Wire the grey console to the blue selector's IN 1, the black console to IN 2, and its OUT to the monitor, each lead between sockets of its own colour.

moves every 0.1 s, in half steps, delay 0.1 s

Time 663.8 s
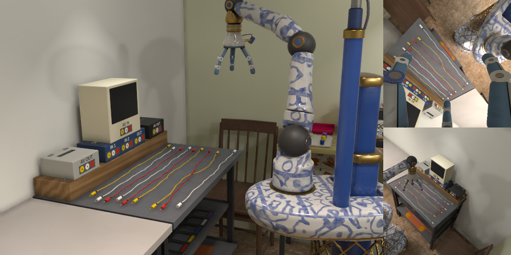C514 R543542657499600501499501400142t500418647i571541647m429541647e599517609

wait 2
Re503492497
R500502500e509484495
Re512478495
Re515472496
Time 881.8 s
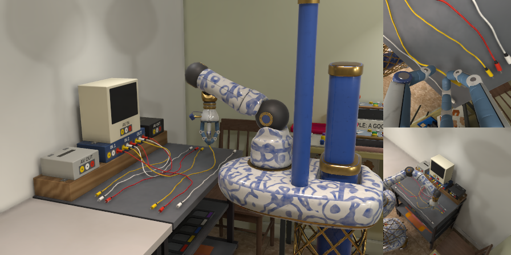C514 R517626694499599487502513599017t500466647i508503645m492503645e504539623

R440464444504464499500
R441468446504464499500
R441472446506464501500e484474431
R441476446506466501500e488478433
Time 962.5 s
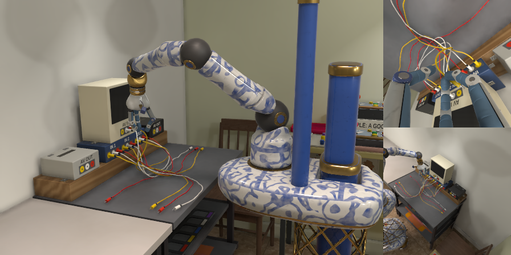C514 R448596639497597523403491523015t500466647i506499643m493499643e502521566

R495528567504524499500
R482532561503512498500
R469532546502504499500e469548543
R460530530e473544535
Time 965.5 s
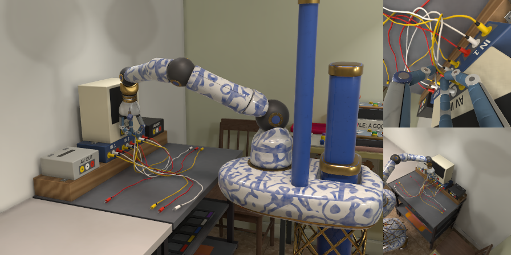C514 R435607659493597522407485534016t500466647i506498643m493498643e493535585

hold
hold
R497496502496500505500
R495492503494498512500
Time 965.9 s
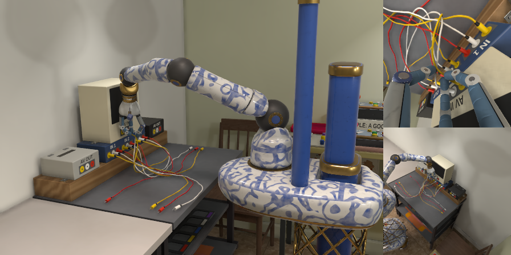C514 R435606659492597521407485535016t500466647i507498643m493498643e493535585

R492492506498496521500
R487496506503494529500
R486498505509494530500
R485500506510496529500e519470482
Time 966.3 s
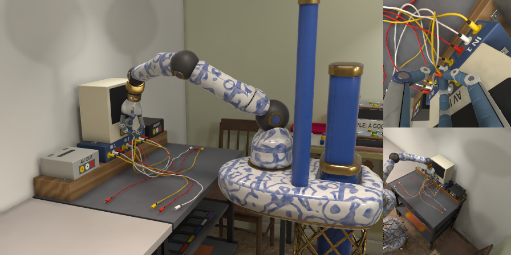C514 R433605660473594522411467531018t500465647i507495642m493495642e497527584

R483502507510496529500e516474489
R482504510511498526500i489506497m511506497e518474498
R486504507509500516500
Ri488507497m512507497
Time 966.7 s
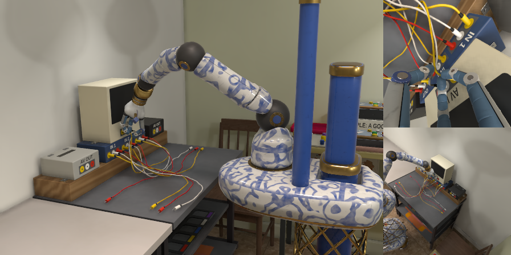C514 R431605660458587527417451527023t500463647i507491640m493491640e501522582

R492502503499500498500i491506498m510506498
R496502501497500492500
R502500499494500485500
R505500497492502478500
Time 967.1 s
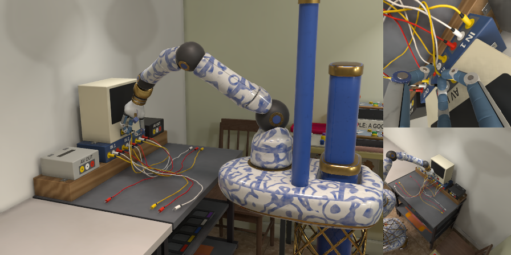C514 R432605660464590525414458528020t500464647i507494641m493494641e500523582

R505498497490504475500
R507498495490504475500
R508500497494502485500i490500495m510501495
Ri490499495m511500495
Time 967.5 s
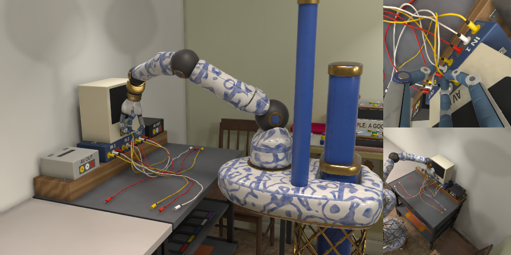C514 R433605659479596520409474533016t500466647i507500643m493499643e496529584

Ri490499495
Rm511499495
Ri506503501m494503501
Ri508504502m492504502
Ri508503501m492503501
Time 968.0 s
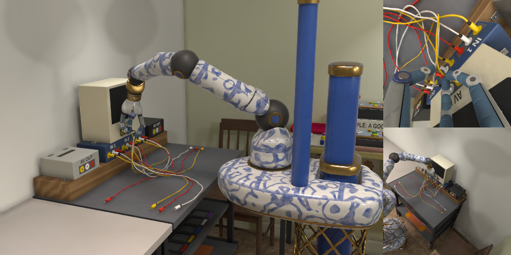C514 R434605659479596520409474533018t500466647i508502644m492501644e496529584

Ri506503501m493503501
Ri500502501m500502501
Ri497501501m503501501
Ri496501501m504501501
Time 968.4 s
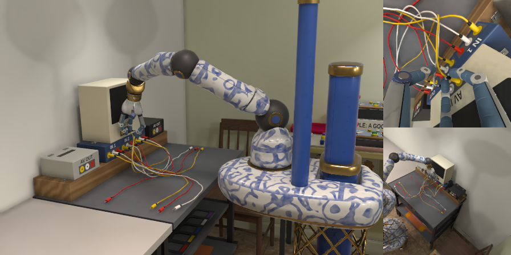C514 R434605659479596520409474533027t500466647i514505645m485505646e496529584

Rm503500501
Ri498500501
Rm502500500
Rm503501500
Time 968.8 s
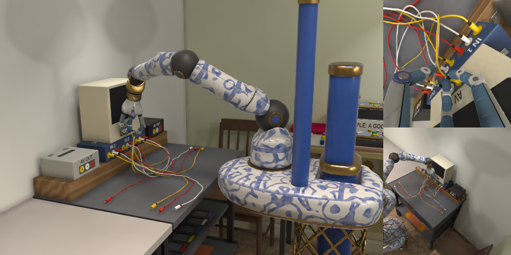C514 R434605659479596520409474533023t500466647i511506647m488505647e496529584

Ri499500500m504501500
Rm505502499
R500498500i498500499
R506486498497500499500i497500499m504502498
R512472496494500499500i496500498m503502498
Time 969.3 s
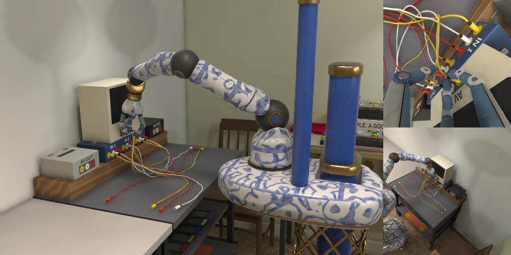C514 R434605659479596519409474533022t500466647i511506647m491506647e497528584

R518462505493502500500i498500499m501500498
R521462517493502500500i501500500m498499500
R516480523493502500500m497499501
Re499506513
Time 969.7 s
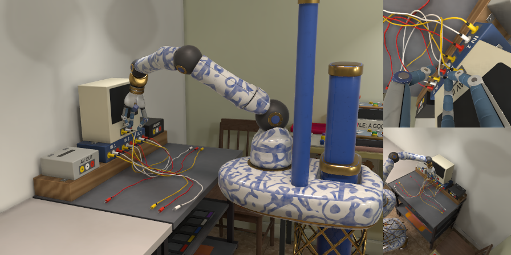C514 R438597661480597515410476535020t500466647i509506646m492507645e499525588

R501502504i501500501
hold
hold
R503504515497500499500
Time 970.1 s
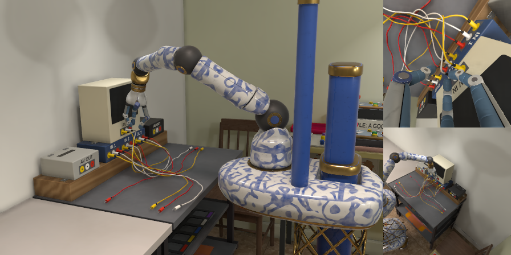C514 R438597662480597514410476536022t500466647i510506647m491506646e499526588

R505510525496500501500
R503522522494502502500
R495532511494502502500
R493530505496500501500
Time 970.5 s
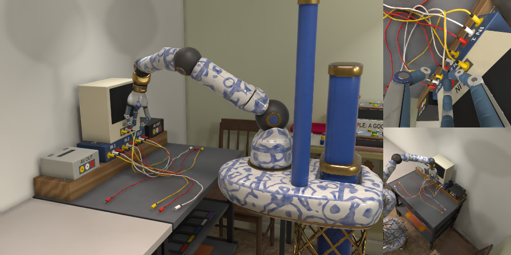C514 R439601666479597510410477537022t500466647i510506647m491506646e498529594

R495524503
R498512501498500501500
hold
Rm499499501
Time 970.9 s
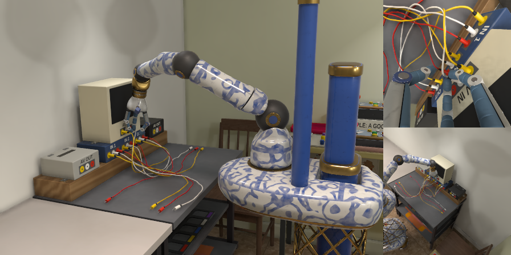C514 R438605666479597508410477538022t500466647i510506647m490506646e497530596

Rm498499502
Ri500500499
Rm500499500
Rm501500499
hold
Ri491495495m509496495
Ri487493492m513494493
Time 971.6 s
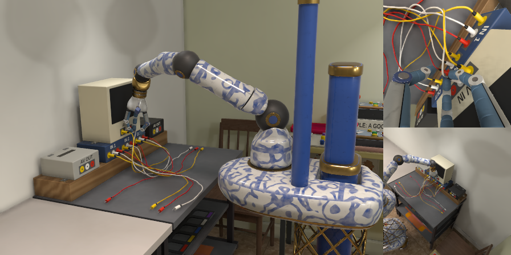C514 R438605666479597508410477538022t500466647i510506646m490505647e497530596

Ri487493492m513493492
Ri487493492m514494492
Ri487494492
Ri487495492
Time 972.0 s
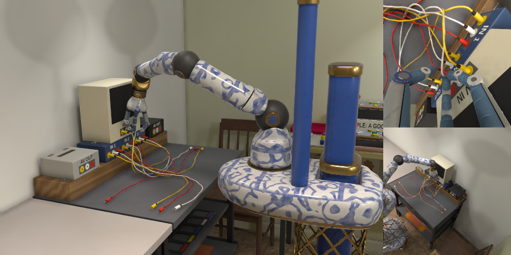C514 R437605666479597508410477538018t500466647i508503644m492503645e497530596

Rm513496492
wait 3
R498500501502500503500
R492500503504500509500
R491500504507500517500
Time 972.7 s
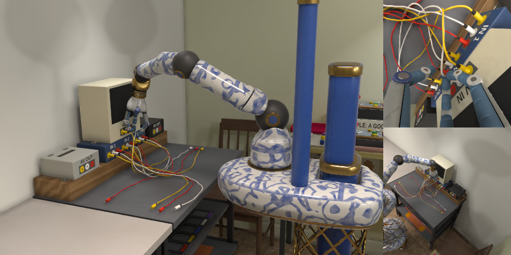C514 R437605667477597510411475537017t500466647i508501644m492501645e498529595

R489502505510500522500
R486502505511500526500
R486504507510500525500e514478488
R489504505507500514500i488504496m513505496
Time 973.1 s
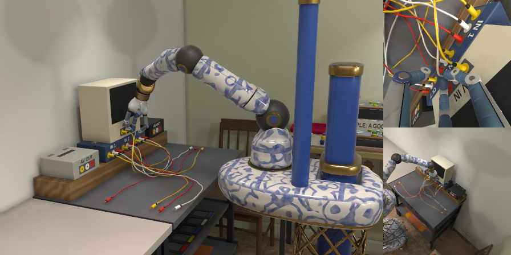C514 R435605667461591516417458535019t500466647i508494641m492494642e501524592

R491502504i488506497m511507497
R491502504i488507497
hold
hold
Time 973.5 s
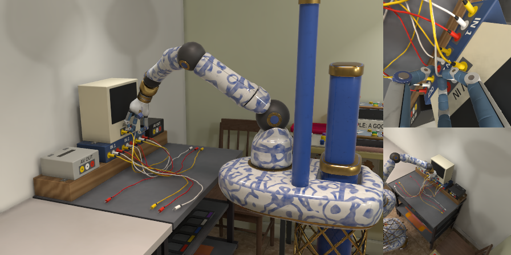C514 R434605668458589518418454534020t500466647i508493641m492493642e501523592

R498502501495500493500m511508498
R503500498491500484500
R508498497490500475500
R509498496490500471500
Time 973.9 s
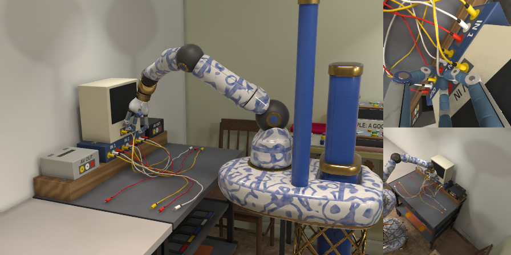C514 R436605667467594513414465536017t500466647i507498643m492499644e499526593

R508500497492500481500i488500494m512501495
R504500499i488497493m512498493
R504500499499500498500m513497493
R502500499m513496493
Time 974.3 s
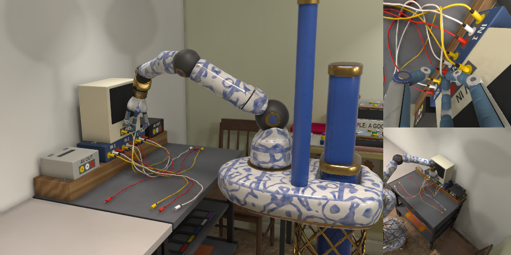C514 R437605667476596510411474537017t500466647i507502643m492502645e498529595

hold
hold
Ri506503502m496502500
Ri508505502m494504500
Ri508504501m494504500
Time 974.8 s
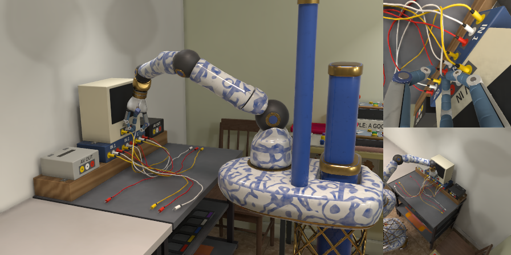C514 R437605667476597510411474537019t500466647i509503644m491503645e498529595

Ri506504501m495503500
Ri500501501m500501501
Ri497500501m503500501
Ri495499501
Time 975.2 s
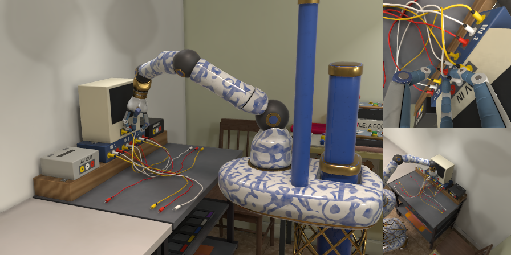C514 R437605666476597510411474537027t500466647i515507646m486506645e498529595

Rm503500501
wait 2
Ri498500500m502500500
Ri497500500m503500500
R502496499i496500500m503501499
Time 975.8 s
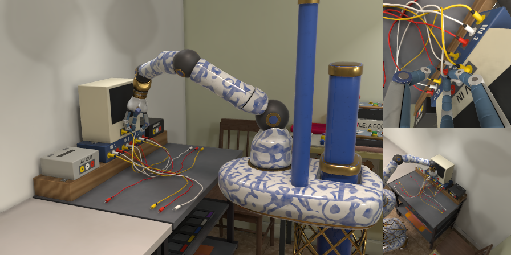C514 R437605666476597510411474537023t500466647i511506647m489505647e498529595

R514480493i495500499m503501499
R524462481500498500500m503501498
R520456459499486498500i500500499m500500499
R510464437498474494500i502500500m499499500e518468463
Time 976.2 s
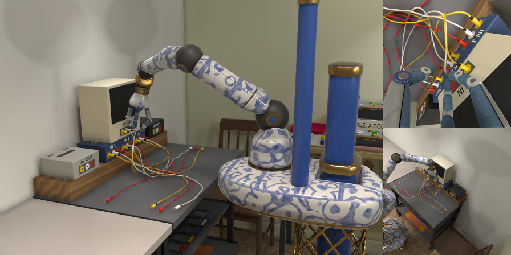C514 R441598662476597508409474533019t500466647i507506646m492506646e501522591

R503478444499476491500i503500500m498499501e508484470
R501490473498488494500
R499498496
hold
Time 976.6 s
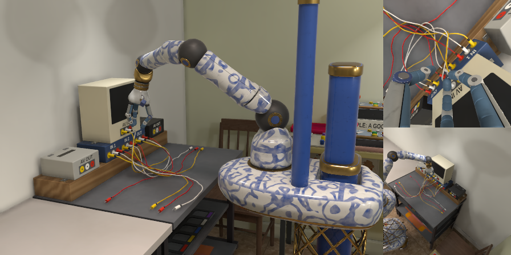C514 R441595654478598505405478523022t500466647i510506646m490506647e503520587

hold
R498496480499492498500
R493492458499482496500
R488490440500474493500
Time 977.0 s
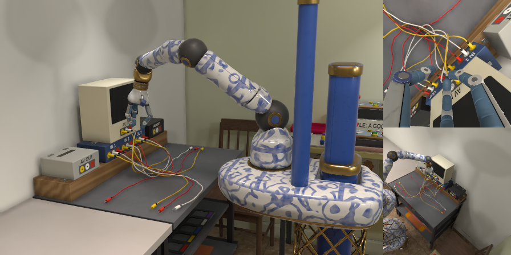C514 R441595650480598503404479517022t500466647i510506646m490506647e503519585

R486490434500468493500
R487492431499466491500
R487494431499466491500e499500474
R486496434500464490500
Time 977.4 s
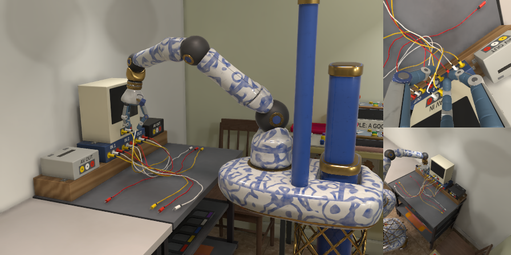C514 R438593634486599499401486492022t500466647i510506646m490506647e504518579

R486500437500464490500
R486504437502464492500
R484506438502464492500
R485506440503466491500
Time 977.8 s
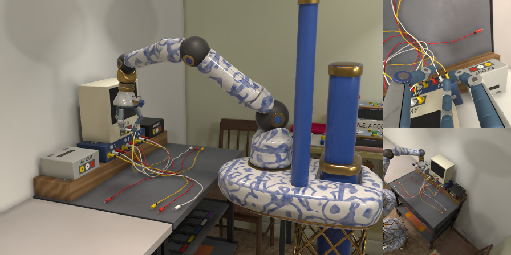C514 R435594620493600498407493464022t500466647i510506646m490506647e504518574

R486508441503466491500
R485510440504464492500e492512474
R484512441504464492500e492516471
R484516441504466492500e492516474
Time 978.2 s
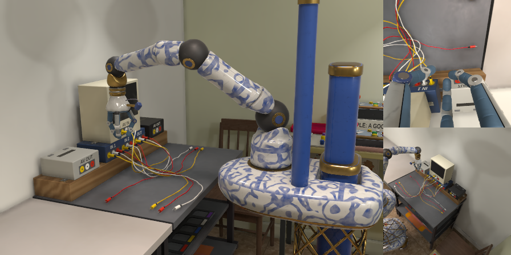C514 R432596607500600500420500441022t500466647i510506646m490506647e503521569

R485520443505466494500e493514473
R485524443505464494500e492518471
R483528444505464494500
R484538448507466495500
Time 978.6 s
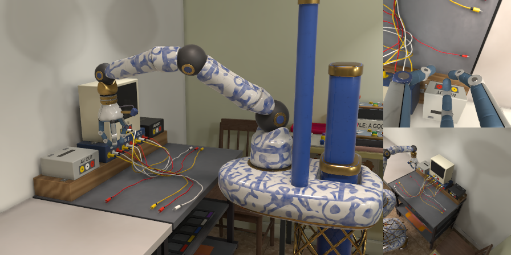C514 R428601594505600505439507421022t500466647i510506646m490506647e501525563

R486544451508464497500
R487554456507464495500
R488562465508466497500
R489568474508468497500
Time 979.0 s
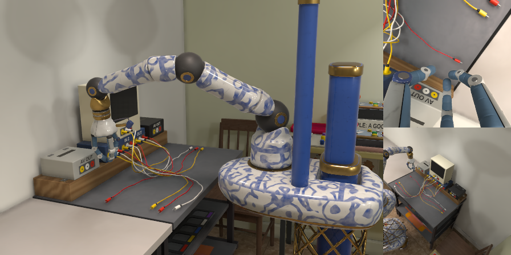C514 R425613585505599512462513408022t500466647i510506646m490506647e498531557

R491568477508470497500
R490564482504482499500e488536479
R493558486
R495546486501498502500
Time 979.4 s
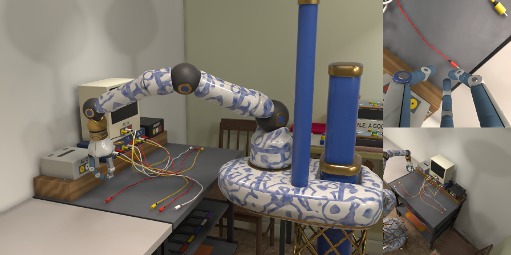C514 R423628581505598517476517404022t500466647i510506646m490506647e495539553

R496534491
R499520496
hold
hold
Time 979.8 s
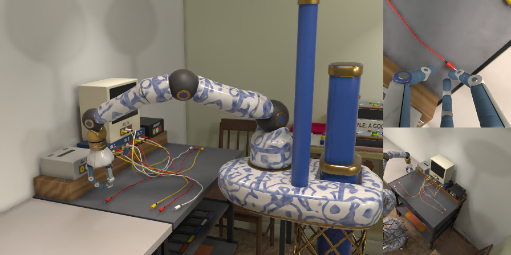C514 R423633579504598517477518404022t500466647i510506646m490506647e494541553

hold
hold
R506512508500502500500
R512524518500504500500
R513532523499504498500
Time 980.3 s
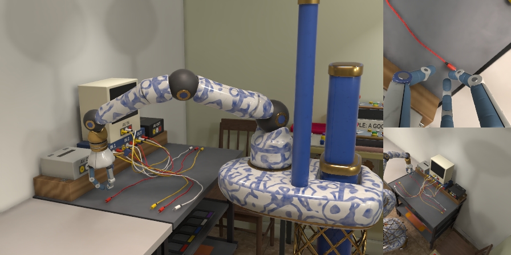C514 R424636581504598517475518405022t500466647i510506646m490506647e494541553

R512534521
R510534515500502500500
R506530508
R502524503
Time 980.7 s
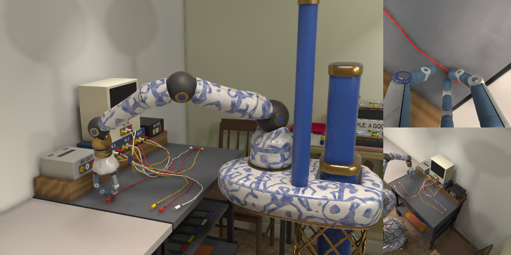C514 R426643585505598517474517405022t500466647i510506646m490506647e493544554

R500518500
R502510499
hold
Ri501501501m500502500
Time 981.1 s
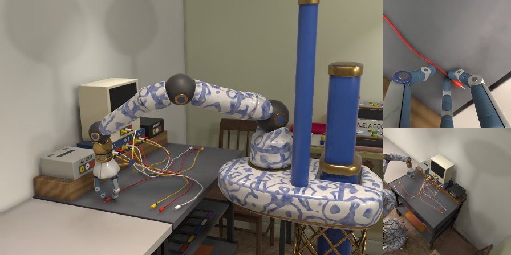C514 R426645585505598517474517405021t500466647i510505646m490505646e492545554

Ri501501502m500503501
Ri501502502
Ri502502502m499504501
Ri503503502m499504501
